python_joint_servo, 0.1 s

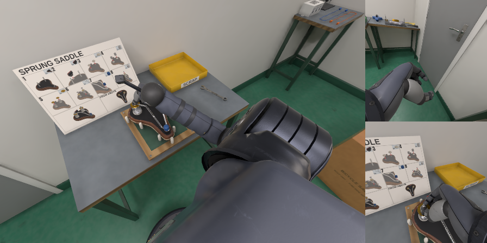R joints 11 27 -10 119 3 -82 85, 559 -285 926, 47 32 -82, 57 -82 0, 0, tips 15 38 124, 16 59 125, 6 43 72, -10 40 64, -21 39 57. L joints 8 51 -27 126 -3 -76 128, 535 303 931, 68 -31 -67, -41 -91 0, 19, tips 15 -23 125, 15 -70 125, 7 -44 74, -10 -41 66, -21 -39 60. Torso joints 714. Base. Head -50 53. Camera 98 -56 1416, 38 -46 -80, -77 -64 0
right.servo_j([0.191, 0.479, -0.172, 2.084, 0.047, -1.440, 1.482])
right.gripper.move(0.000)
right.move_thumb(0.015, 0.038, 0.124)
right.move_index(0.016, 0.059, 0.125)
right.move_middle(0.006, 0.043, 0.072)
right.move_ring(-0.010, 0.040, 0.064)
right.move_little(-0.021, 0.039, 0.057)
left.servo_j([0.148, 0.881, -0.465, 2.191, -0.044, -1.318, 2.237])
left.gripper.move(0.019)
left.move_thumb(0.015, -0.023, 0.125)
left.move_index(0.015, -0.070, 0.125)
left.move_middle(0.007, -0.044, 0.074)
left.move_ring(-0.010, -0.041, 0.066)
left.move_little(-0.021, -0.039, 0.060)
torso.move(0.714)
base.move(0.000, 0.000, 0.000)
head.move(-0.873, 0.934)

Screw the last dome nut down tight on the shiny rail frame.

right.servo_j([0.204, 0.439, -0.190, 2.082, -0.039, -1.493, 1.531])
right.gripper.move(0.001)
right.move_thumb(0.022, 0.082, 0.094)
right.move_index(0.027, 0.014, 0.092)
right.move_middle(0.006, 0.043, 0.069)
right.move_ring(-0.010, 0.040, 0.061)
right.move_little(-0.020, 0.039, 0.054)
left.servo_j([0.149, 0.881, -0.466, 2.191, -0.045, -1.319, 2.236])
left.move_thumb(0.015, -0.024, 0.125)
left.move_index(0.014, -0.070, 0.125)
head.move(-0.871, 0.934)
